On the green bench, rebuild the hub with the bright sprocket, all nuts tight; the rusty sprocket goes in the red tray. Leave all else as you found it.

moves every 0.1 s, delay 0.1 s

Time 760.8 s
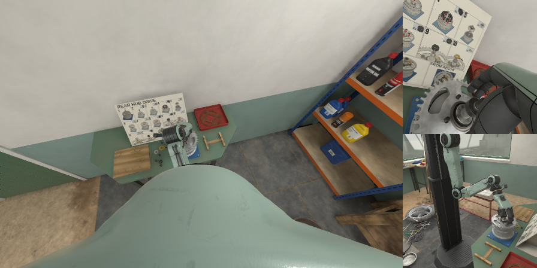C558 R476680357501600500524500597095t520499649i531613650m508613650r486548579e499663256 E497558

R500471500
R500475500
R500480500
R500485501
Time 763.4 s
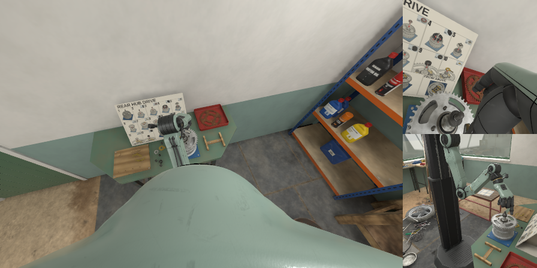C558 R476664357501600500524500597082t520487648i520624649m508552592r486548579e496662264 E497558

hold
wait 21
R498497500500499500500t500505501i500494501
R496496500500497500500t500508501i500491501
R490499499500493500500t500511501i500489501
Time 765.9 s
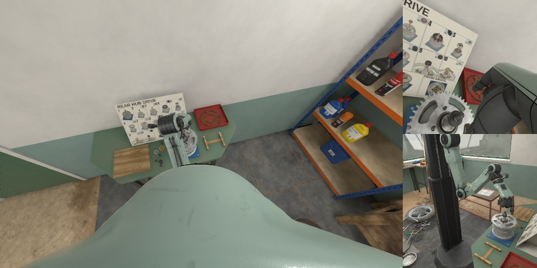C558 R476663357501600500522500597077t520490648i520621649m508553590r486548579e495661265 E497558

R484504498500489500500t500511500i500490500
R476511497500485500500t500511500i500490500
R469517496500481500500t499510500i499490500
R464521496500477501500t500509498i499490495
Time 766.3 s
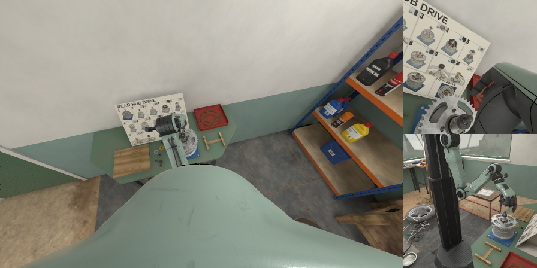C558 R467666356501600500503500600056t520504649i520607650m508553590r486548579e495662262 E497558

R461523496500475501500t500510492i500490489
R460525495500474501500t502511485i502490485
R459525495500474501500t502510482i502491486
R459524496500474501500t502508488i502491492
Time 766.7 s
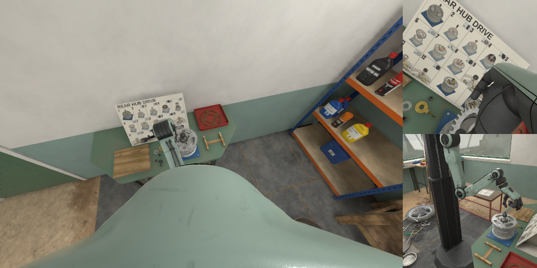C558 R450677354501600500466501594034t521519637i521592636m508553590r486548579e495662260 E497558

R460523496500474501500t501508495i502491497
R459524495500474501500t500509498i501491499
R459525495500474501500t500508500i501495500
R460525496500474501500t500505500i500495500
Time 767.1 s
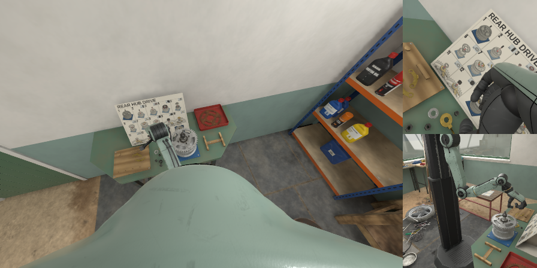C558 R432688352502600500432502574018t522530629i523580630m508553590r486548579e492661263 E497558

R460525496500474502500t500505500i500495500
R459524496500475502500t500501500i500499500
R460524496500475501500t501501498i501495498m500500498r500500499
R463522496500476501500t500498500i500498500m500499500r500500501
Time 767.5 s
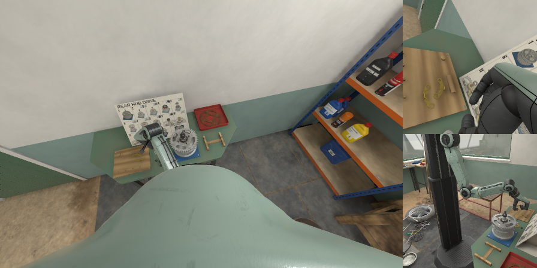C558 R414698350501600500409501542011t522535629i523577631m508553590r486548579e486659271 E497558

R466520497500478501500t500502500m500500501r500500501
R470519497500481501500t500502500i500499500m500500501
R475518497500484501500t501509497i502492496m500500497r500501497
R482516498500488501500t500502500i500501500m500501500r500500499
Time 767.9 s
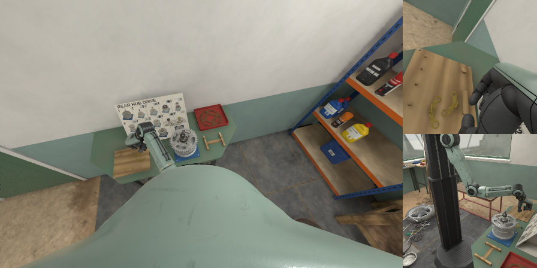C558 R400708348501600500401501511008t522536628i524574630m508552590r486548580e478654280 E497558

R488515499500492501500i499503501m500500501r500500501
R494512500
R498508500r500500501
hold
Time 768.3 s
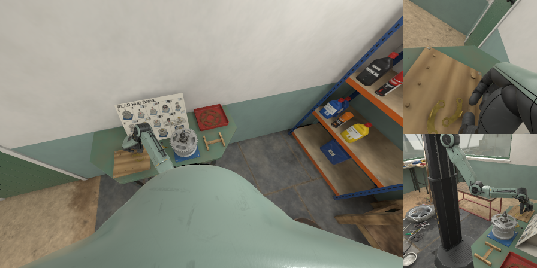C558 R396714348501600500400501502007t523538629i524575630m508552590r486548580e475652283 E497558

hold
hold
hold
R500504499500502500500
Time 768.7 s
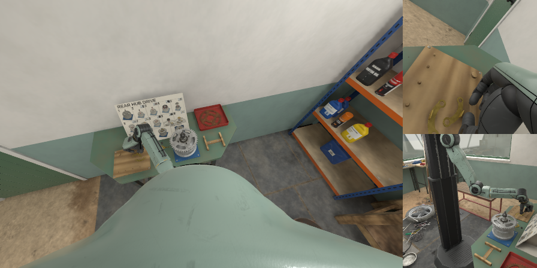C558 R395714348500600500400500502007t523538629i524575630m508552590r486548580e475652283 E497558

R500508498500504500500
R501510497500504500500
R501509498500503501500
R500507499
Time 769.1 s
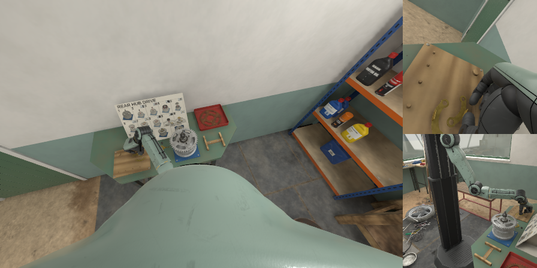C558 R396718347500600500400500507007t523538629i524575630m508552590r486548580e476653281 E497558

R500505500
hold
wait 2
Rt500504500i501497500
Rt500505500i501496500
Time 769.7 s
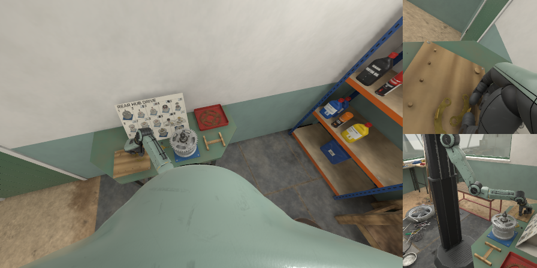C558 R395719347500600500400500507007t523538629i524575630m508552590r486548580e476653281 E497558

Ri501495500
Rt500503500i500496500
Rt500502500i500496500
Rt500498500i499500500
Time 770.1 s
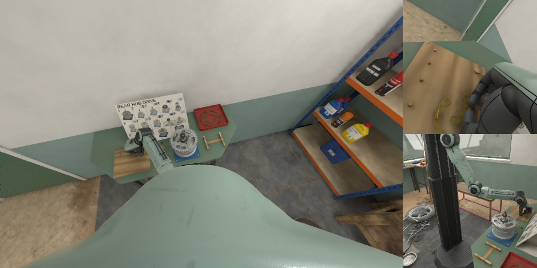C558 R395719347500600500400500507000t522542629i524570631m508552590r486548580e476653281 E497558

Rt500501498i500498498m500500498r500500498
Rt500504497i501496497m500499496r500500496
Rt500507497i501493497
Rm500500496r500500496
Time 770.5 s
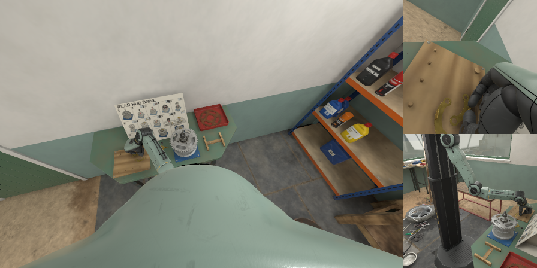C558 R396719347500600500400500507000t522542628i524569630m508552587r487549577e477653280 E497558

R500499500m500500496r500500497
R500498500t501507497m500500496r500500497
R500495500m500500496r500501497
R500493500
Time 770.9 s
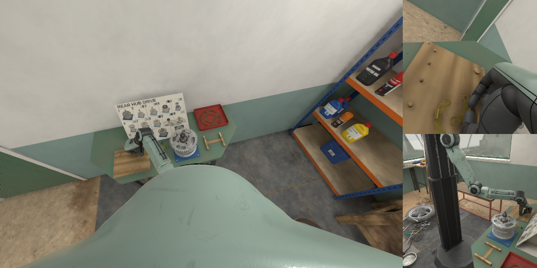C558 R395719347500600500400500507000t522542629i524569631m508552582r487549573e477653280 E497558

R500491500m500500496r500501497
R500491500
R500492500m500501497r500501497
R500495500
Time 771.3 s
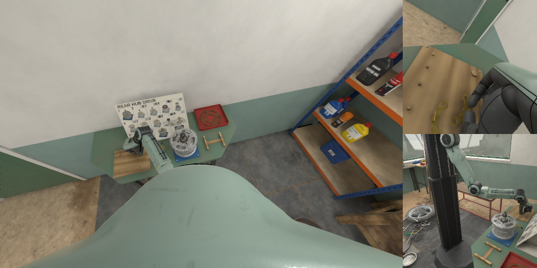C558 R395715347499600500400499507000t522542629i524569631m508552578r486550570e477654280 E497558

R500497500
Rm500501499r500501499
hold
hold
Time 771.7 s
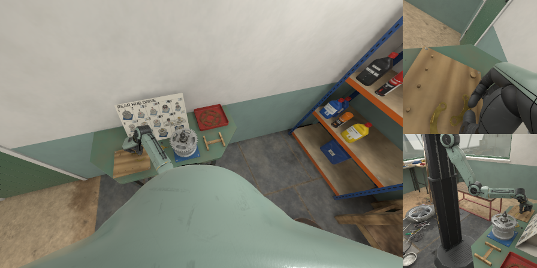C558 R395714347500600500400500507000t522542629i524569631m508554576r486551568e477654280 E497558

R502496501
R504491502
R511486505500501500500
R520481509
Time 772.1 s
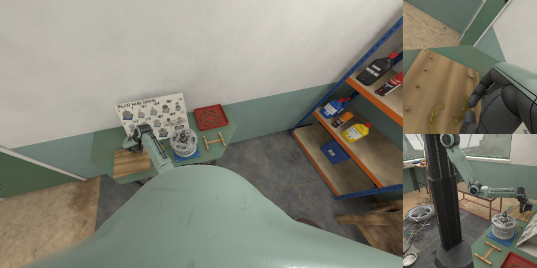C558 R398710348499600500400499508000t522542629i524569631m508554576r486551568e478654280 E497558

R529477513
R536474516499501499500
R541471518
R542469518499501500500
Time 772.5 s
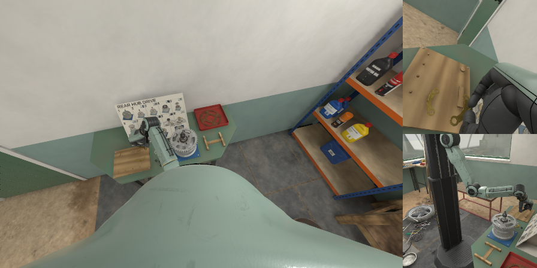C558 R413699355500600500400500509000t522542629i524569631m508554576r486551568e483655282 E497558

R542468518499501500500
R543469518499501499500
R544471519499501499500
R545475520499501500500
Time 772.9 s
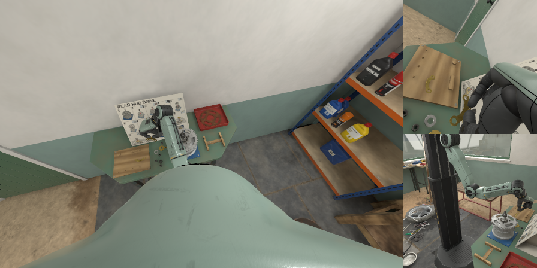C558 R432685363499600500401499511000t522542629i524569631m508554576r486551568e489653287 E497558

R547481522499501500500
R549487522
R549492520500501499500
R548497516
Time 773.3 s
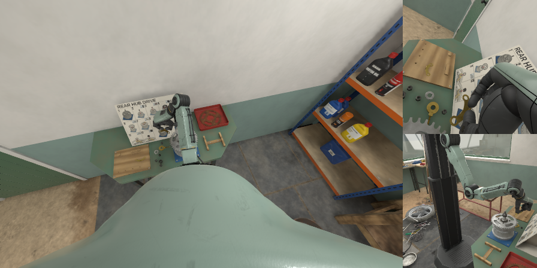C558 R453679372499600499401499512000t522542629i524569631m508554576r486551568e496651293 E497558

R545500508500502499500
R541501500500502500500
R536504492500502500500
R530506488500503499500
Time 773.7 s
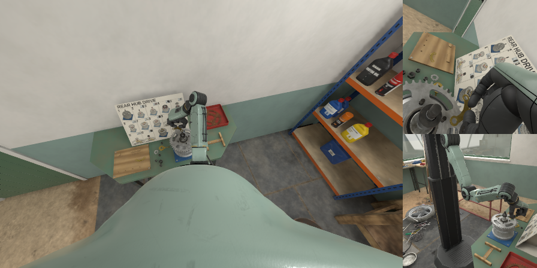C558 R471679372498600500401498515000t522542629i524569631m508554576r486551568e503652292 E497558

R521508488
R513509490500501499500
R507509494
R503507498
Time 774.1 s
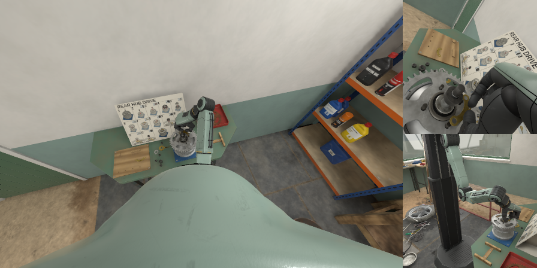C558 R478683368499600500402499517000t522542629i524569631m508554576r486551568e505654287 E497558

R500504500
hold
R500500500
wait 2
R501501499500500501500
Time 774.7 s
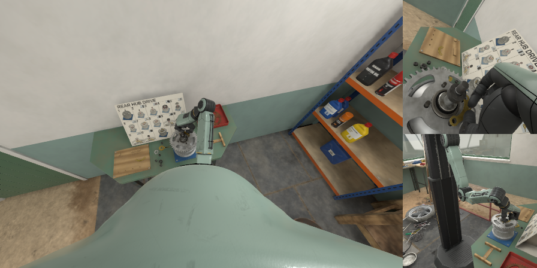C558 R478684368499600500402499517000t522542629i524569631m508554576r486551568e505654287 E497558

R501501499499500502500
R500502500
R500502501
R500502500500499500500
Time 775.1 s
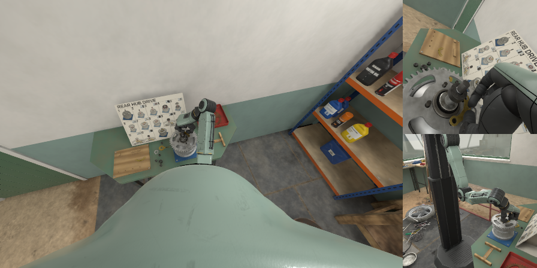C558 R478685368497600499402498517000t522542629i524569631m508554576r486551568e506654287 E497558

R499502499
R500501499
R501501499
R501501500
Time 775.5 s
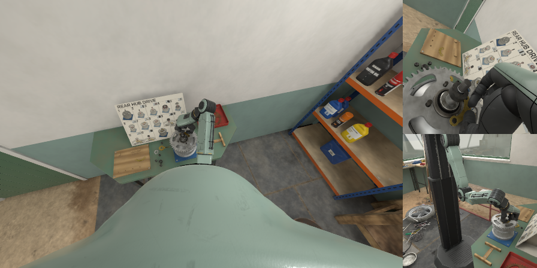C558 R479685368497600499401498516000t522542629i524569631m508554576r486551568e506655287 E497558

hold
R500501501
R499501500
hold
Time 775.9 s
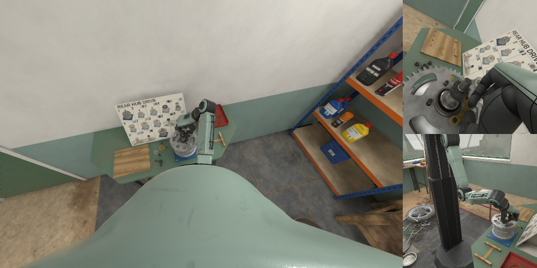C558 R479686368497600499401498517000t523542629i524569631m508554576r486551568e506654287 E497558

R500501499
hold
hold
hold
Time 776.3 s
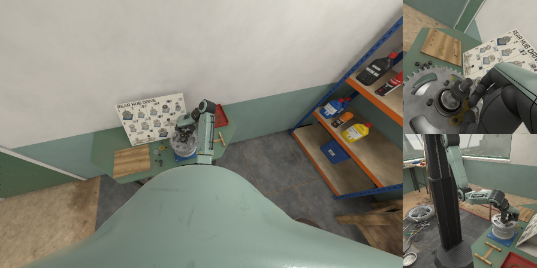C558 R479686368497600499401498516000t523542629i524569631m508554576r486551568e506655286 E497558

Rt500503499i500496499
R500500500t500501500i500499500
Rt500499500i500501500
hold
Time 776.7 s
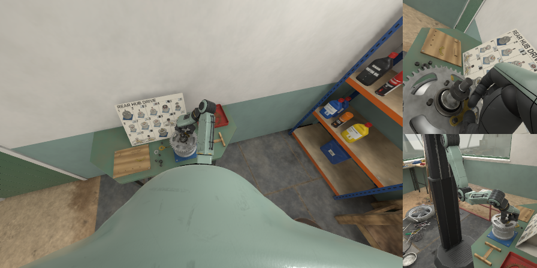C558 R479686368497600499401498516001t522542629i524569631m508554576r486551568e506655286 E497558

Rt500498500i500502500
Rt500498500i500503500m500499505r500498504
Rt500499500m500498508r500497507
Rm500498509r500497508
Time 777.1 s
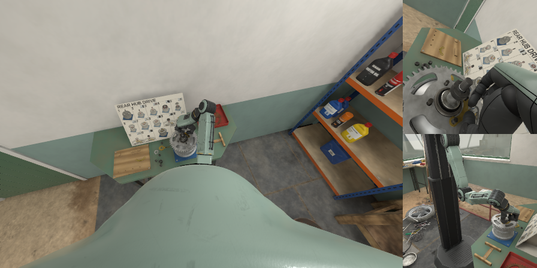C558 R479686368497600499401498516003t522540629i524572631m508553579r486550570e506655286 E497558

Rm500500507r500499507
Rm500501505r500500505
R500499500m500501504
R500496500
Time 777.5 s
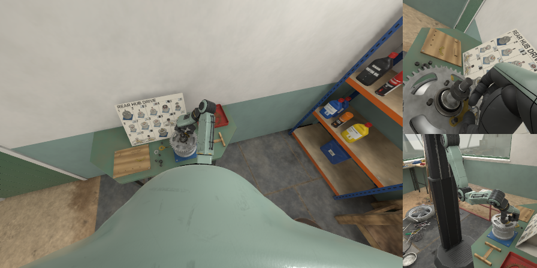C558 R479686368497600499401498516004t522540629i524573631m508552588r486548579e506655286 E497558

R500494500r500500501
R500493500
R500494500
R500495500
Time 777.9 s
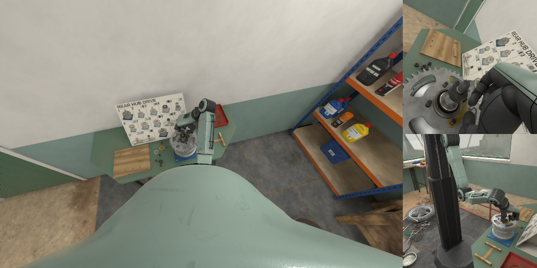C558 R479684368497600499401498516004t522540629i524573631m508552589r486548580e506654287 E497558

R500497500
hold
hold
R501496501500501500500t500499500i499502500
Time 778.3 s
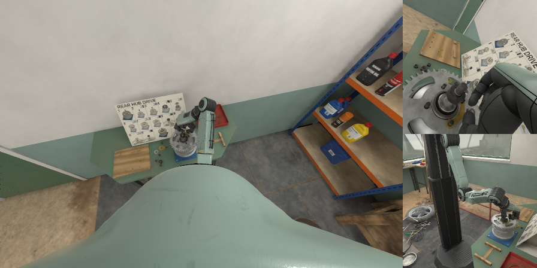C558 R479683368497600499401498516004t522540629i524573631m508552590r486548580e506654287 E497558

R502492502500502500500t500498500
R504489504500506500500
R506489506500509500500
R509488509501513500500
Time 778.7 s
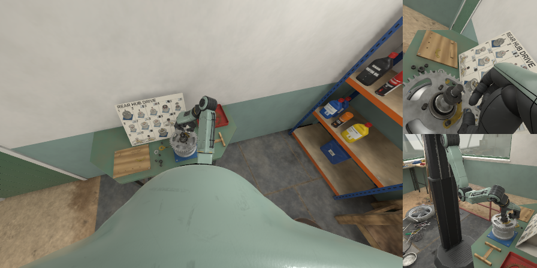C558 R480679369497600499403498523006t522538629i524575631m508552590r486548580e506654288 E497558

R511488512501517500500
R514487514500521499500
R516485515500523499500
R516484514500524499500
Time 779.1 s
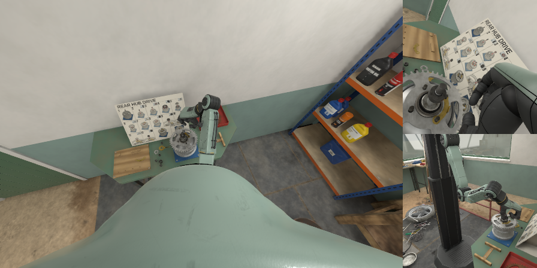C558 R485673375498600500413498549007t522538629i524575631m508552590r486548580e508654287 E497558

R517484514500524499500
R517485514500524499500
R517485514500523499500
R516486514501523499500
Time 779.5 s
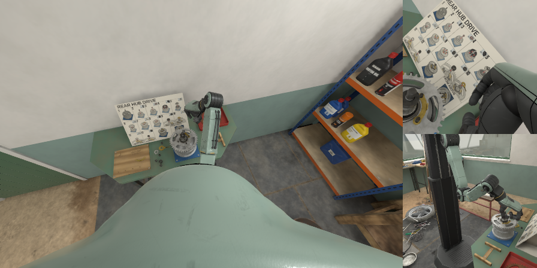C558 R493667381499600500437499577007t522538629i524575631m508552590r486548580e508654288 E497558

R515487514501522499500
R513487512500519499500
R512488511500517499500
R510491509500514499500
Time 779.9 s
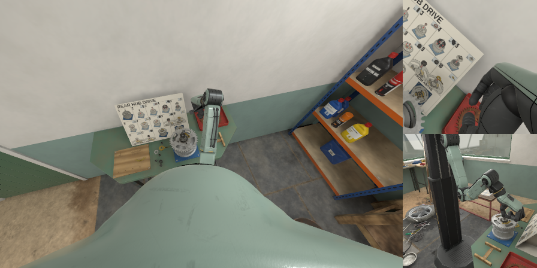C558 R500661387499600500464500593007t522538629i524575631m508552590r486548580e508652291 E497558

R508495507500512499500
R506498505500509499500
R504501504500506500500
R502503502500504500500
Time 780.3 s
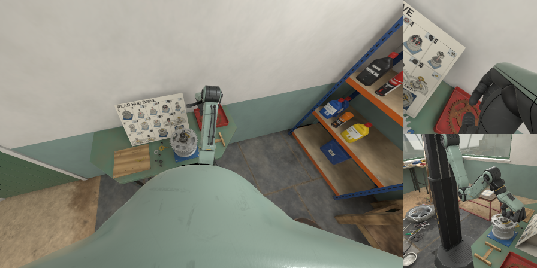C558 R503659390500600500480500598007t522538629i524575631m508552590r486548580e507652292 E497558

R502505501
hold
hold
hold
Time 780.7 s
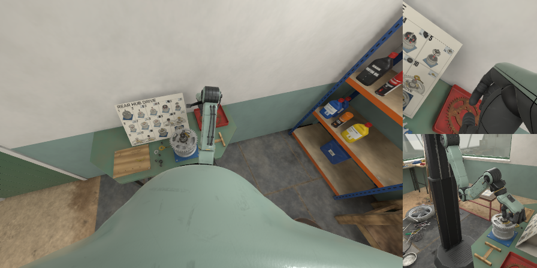C558 R503660390500600500482500598007t522538629i524575631m508552590r486548580e507652291 E497558

hold
B500500496
B500500491
R500500500 B500500485
B500500480
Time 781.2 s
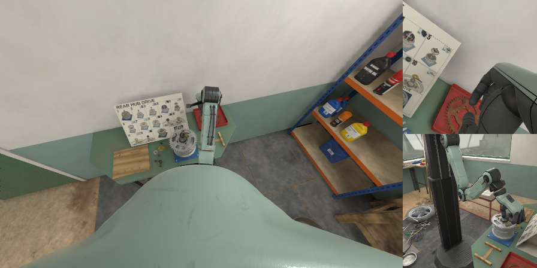C558 R504660390500600500482500598007t522538629i524575631m508552590r486548580e508652291 E497558

B500500476
R501500500 B500500472
B500500467
B500500463
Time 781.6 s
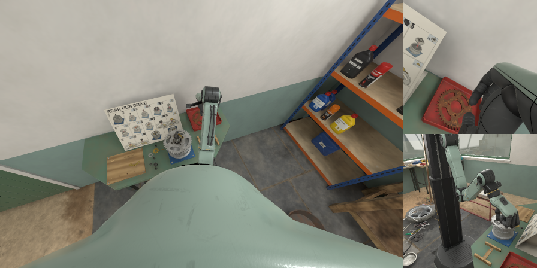C558 R504660390500600500482500598007t522538629i524575631m508552590r486548580e508652291 E497558

B500500459
R501500500500501500500 B500500456
B500500452
B500500448
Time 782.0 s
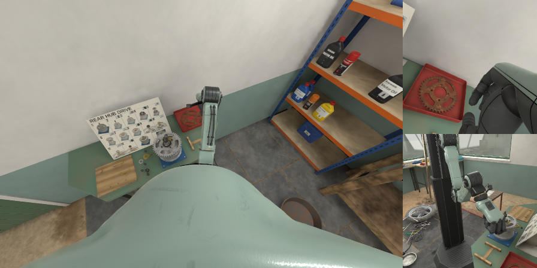C558 R504660390500600500483500599007t522538629i524575631m508552590r486548580e509652291 E497558

B500500445
B500500442
B500500440
B500500437
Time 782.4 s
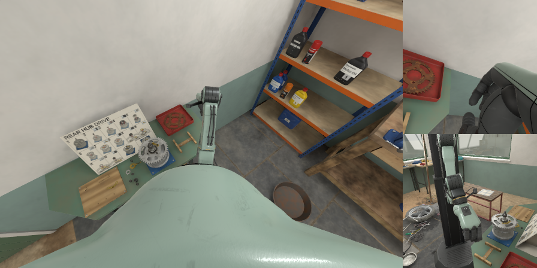C558 R504660390500600500483500599007t522538629i524575631m508552590r486548580e509652291 E497558

B500500435
B500500433
B500500433
B500500432
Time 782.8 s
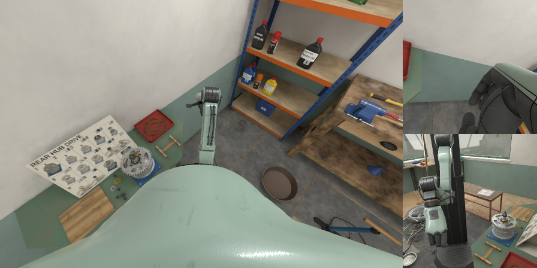C558 R504660390500600500483500599007t522538629i524575631m508552590r486548580e509652291 E497558

B500500431
B500500430
R501499500 B500500430
B500500430
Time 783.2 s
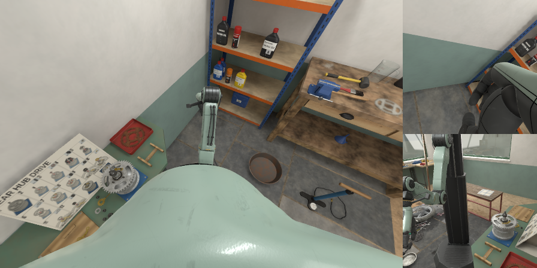C558 R504660390500600500483500599007t522538629i524575631m508552590r486548580e509652291 E497558

B500500431
B500500432
B500500434
B500500435
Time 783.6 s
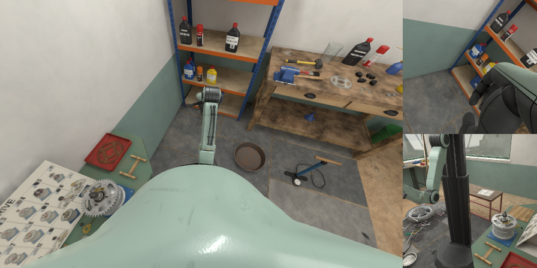C558 R504660390500600500483500599007t522538629i524575631m508552590r486548580e509652291 E497558

B500500437
B500500440
B500500442
R499500499 B500500445
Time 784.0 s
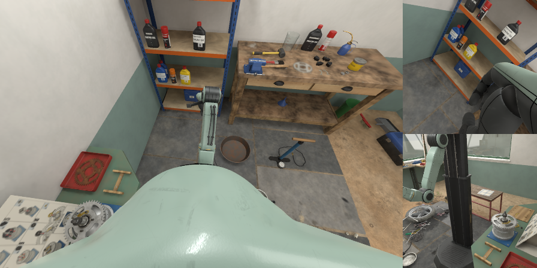C558 R504660390500600500483500599007t522538629i524575631m508552590r486548580e509652291 E497558

B500500448
B500500451
B500500454
B500500459
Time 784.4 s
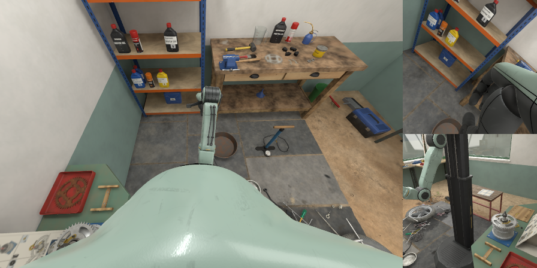C558 R504660390500600500483500599007t522538629i524575631m508552590r486548580e508652291 E497558

B500500463
R499500500 B500500467
B500500471
B500500476
